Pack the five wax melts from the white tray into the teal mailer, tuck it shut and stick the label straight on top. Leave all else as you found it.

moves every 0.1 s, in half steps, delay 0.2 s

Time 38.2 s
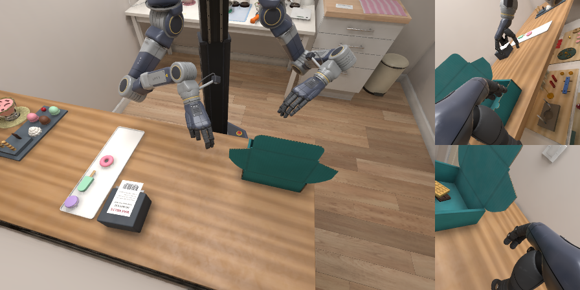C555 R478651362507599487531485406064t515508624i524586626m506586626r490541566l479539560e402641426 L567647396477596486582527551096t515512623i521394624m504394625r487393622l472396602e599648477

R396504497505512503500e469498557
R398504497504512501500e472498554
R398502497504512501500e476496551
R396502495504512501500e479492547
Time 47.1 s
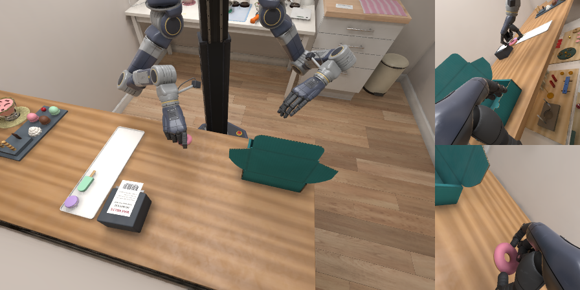C555 R470652362506599488527487405030t516516608i516577608m506544566r490541559l478540554e401643430 L567647396477596486582527551096t515512623i521394624m504394625r487393622l472396602e599648477

R605490507495486497500
R605490507495488497500e555486433
R606492503496490499500e561480431
R604494497496490499500e569478437
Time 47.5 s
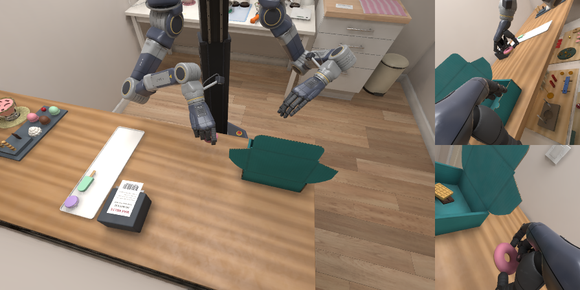C555 R494651363508599486536484408030t516516608i516577608m506544566r490541559l478540554e413640415 L567647396477596486582527551096t515512623i521394624m504394625r487393622l472396602e599648477

R604498488498492499500e574476442
R602500481500494500500e582472447
R600502473502496501500e587470452
R599504467e589468459
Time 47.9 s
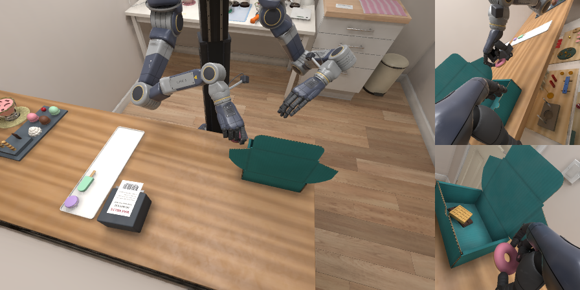C555 R517650360508599485541483411030t516516608i516577608m506544566r490541559l478540554e430635401 L567647396477596486582527551096t515512623i521394624m504394625r487393622l472396602e599648477

R598506463502500500500e591464467
R598506461504500501500
R596506462504500501500
R590504465502500501500
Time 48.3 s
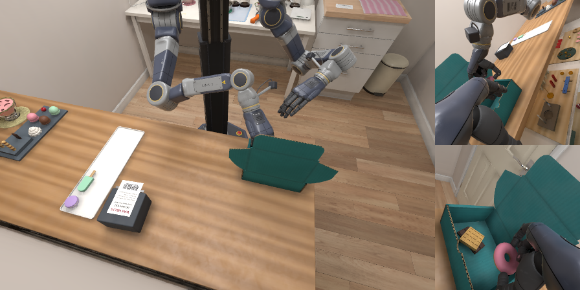C555 R540652353507599489542487410030t516516608i516577608m506544566r490541559l478540554e450627394 L568647396477596486582527551096t515512623i521394624m504394625r487393622l472396602e599648477

R573502471
R552502479500500500500
R526500487
hold
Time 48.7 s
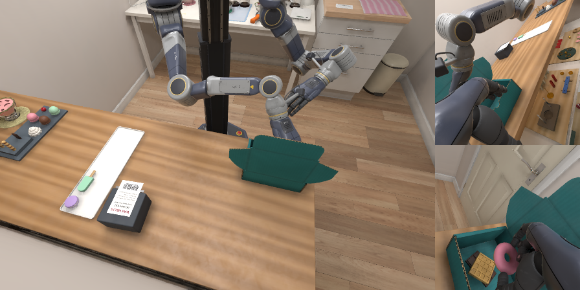C555 R557653347505599491543490410030t516516608i516577608m506544566r490541559l478540554e467620394 L568647396477596486582527551096t515512623i521394624m504394625r487393622l472396602e599648477

R496498499500500498500
hold
R496502501
R498520500505500503500
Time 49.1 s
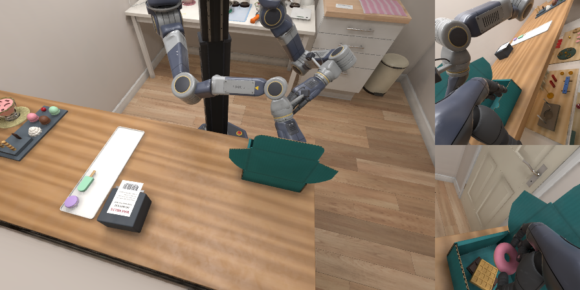C555 R558653346505599491543490410030t516516608i516577608m506544566r490541559l478540554e468620394 L567647396477596486582527551096t515512623i521394624m504394625r487393622l472396602e599648477

R498542499512500505500e517496502
R498558499512500507500
R498560499510500506500
R499554502
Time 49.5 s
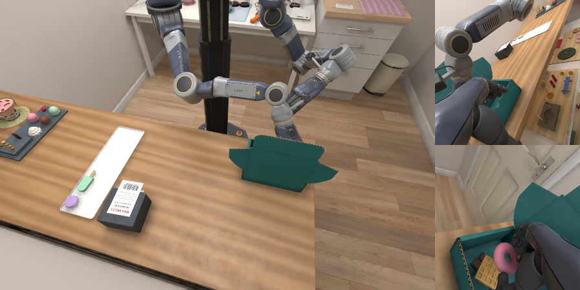C555 R558661346501600497543497410030t516516608i516577608m506544566r490541559l478540554e471620395 L568647396477596486582527551096t515512623i521394624m504394625r487393622l472396602e599648477

R499544502
R496534501
R497526503
R497514503
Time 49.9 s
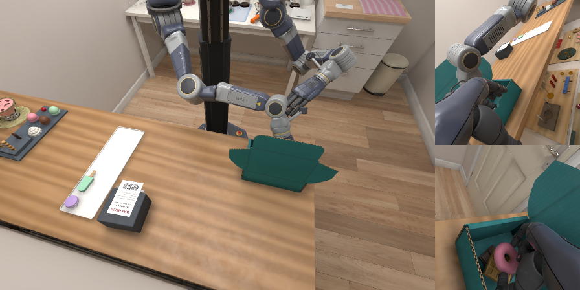C555 R558672346500600500543500410030t516516608i516577608m506544566r490541559l478540554e472623397 L568647396477596486582527551096t515512623i521394624m504394625r487393622l472396602e599648477

hold
hold
hold
Rt500502500i501496499
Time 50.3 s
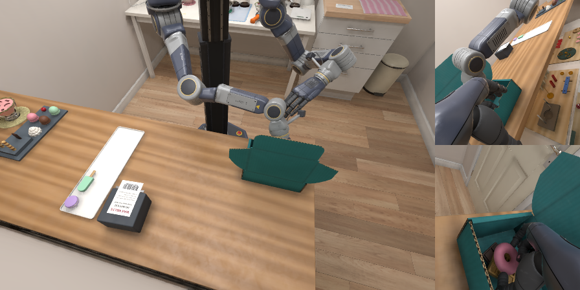C555 R558674346500600500543500410030t516516608i516577608m506544566r490541559l478540554e472624398 L568647396477596486582528551096t515512623i521394624m504394625r487393622l472396602e599648477

hold
R496498501
hold
hold
R497498503
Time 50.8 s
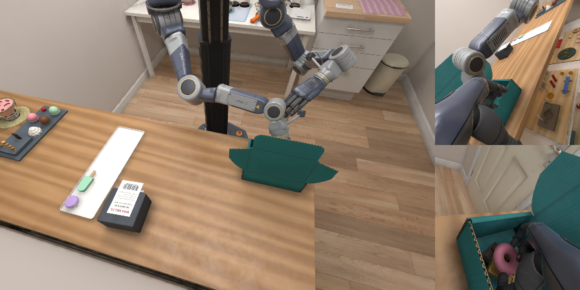C555 R558674346500600500543500410030t516516608i516576608m506544566r490541559l478540554e472624398 L568647396477596486582528551096t515512623i521394624m504394625r487393622l472396602e599648477

hold
R496496501t500501500i500499500
R496494501t500501500i500499500
R498492500t500498502i500502500
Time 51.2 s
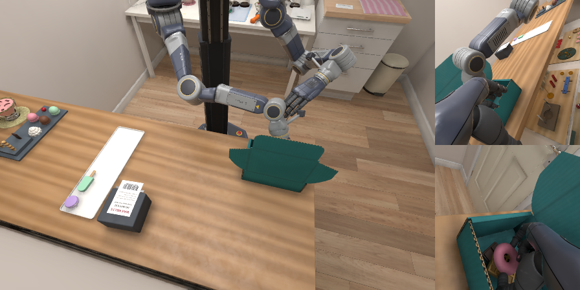C555 R558674346500600500543500410030t516516608i516577608m506544566r490541559l478540554e471624398 L568647396477596486582527551096t515512623i521394624m504394625r487393622l472396602e599648477

R499492502t499497505i499503502
R499482502t499497506i499504504
R499468502t500498504i499506508m500500503r500500502l500500502
R495446503498500499500t500498502m500499505r500499505l500499504
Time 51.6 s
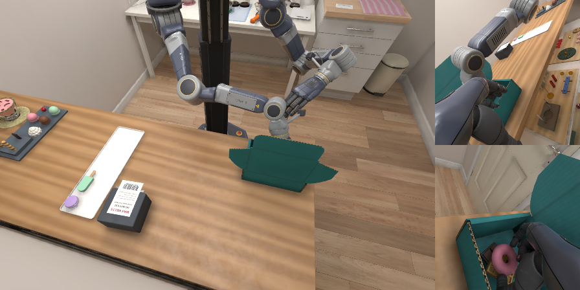C555 R558672346500600500543500410035t515513613i516580610m506544566r490541559l478540554e471624397 L568647396477596486582528551096t515512623i521394624m504394625r487393622l472396602e599648477

R491422506495500497500t500497501m500500506e485476483
R475416516490500494500m500500505r500499504l501499503e464484480
R451426529486498493500r500500502
R426450535486494493500l501500501
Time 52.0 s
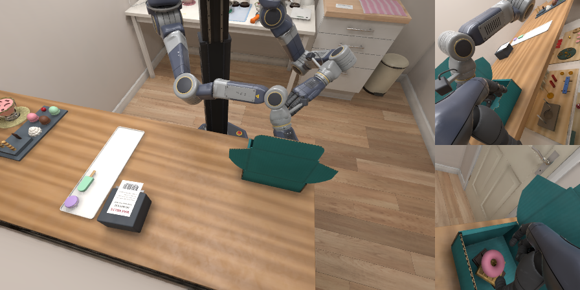C555 R556657347503600495543494410039t515510615i515584616m506544573r490540564l478539558e467620394 L568647396477596486582528551096t515512623i521394624m504394625r487393622l472396602e599648477

R410476535491492496500r500500501l500500501
R400492537496490499500e402536514
R398498538496490499500e401534523
R400500537496490501500e402534530
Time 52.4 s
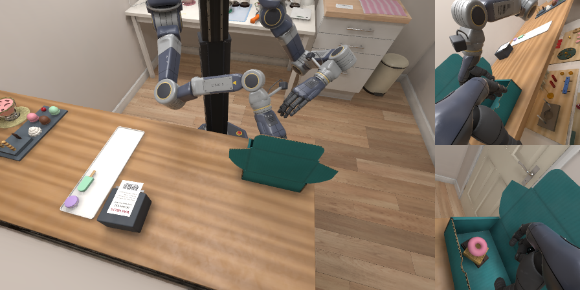C555 R538650354507599487547485413040t515509615i515584616m506544574r490540566l478539559e447627394 L567647396477596486582528551096t515512623i521394624m504394625r487393622l472396602e599648477

R400500535496490501500e405534540
R398500528498486500500e405528548
R395502516499482504500e406520554
R394504497500478506500e412506553
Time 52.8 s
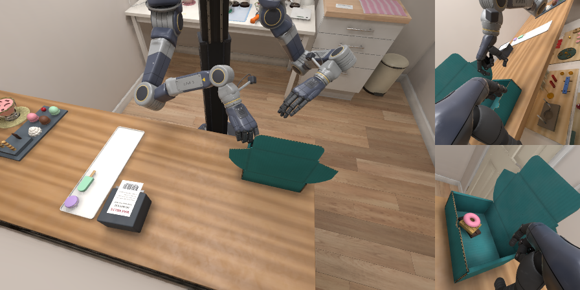C555 R516649361509598484554482418040t515509615i515584616m506544574r490540566l478539559e425635403 L568647396477596486582528551096t515512623i521394624m504394625r487393622l472396602e599648477

R399504482500474510500e418492545
R402504471501472512500e431482536
R406506464501472512500e443474527
R419506465500474510500e455476519
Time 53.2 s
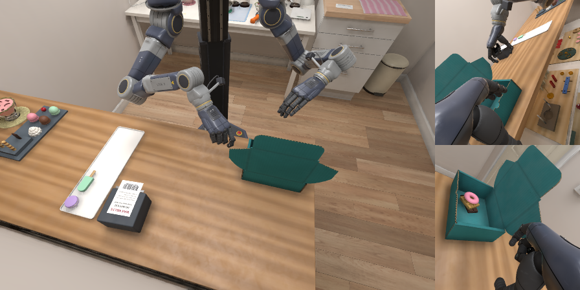C555 R493650357505599485570486430040t515509615i515584616m506544574r490540566l478539559e407634413 L567647396477596486582528551096t515512623i521394624m504394625r487393622l472396602e599648477

R436502473500480508500e470480512
R459500483500488506500
R484500494
hold
